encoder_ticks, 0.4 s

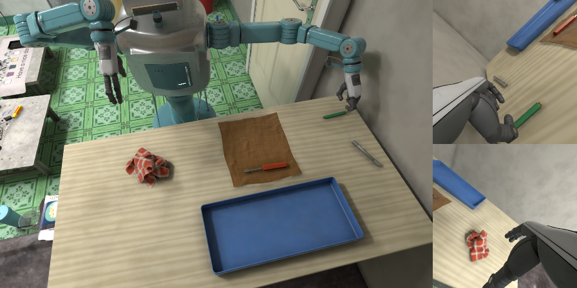R joints 150 29 -83 102 -85 98 -107, 512 -92 288, 0 0 -100, 100 0 0, 96, tips 15 -12 123, 21 106 124, 4 106 125. L joints 123 97 -87 64 95 -70 -22, 443 728 72, 0 0 -100, -97 -23 0, 17, tips 17 -24 106, 17 -70 107, 6 -44 74. Torso joints 109. Base. Camera 1128 199 877, -54 1 -84, 4 100 -2
3758,2381,1102,3211,1082,3160,835,96,15,-12,123,21,106,124,4,106,125,3446,3153,1062,2775,3125,1256,1798,17,17,-24,106,17,-70,107,6,-44,74,109,0,0,2048

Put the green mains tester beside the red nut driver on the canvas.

3758,2382,1102,3211,1082,3160,835,96,15,-12,123,21,106,124,4,106,125,3411,3172,1011,2803,3165,1332,1799,17,17,-23,106,16,-70,107,6,-44,74,109,0,0,2048
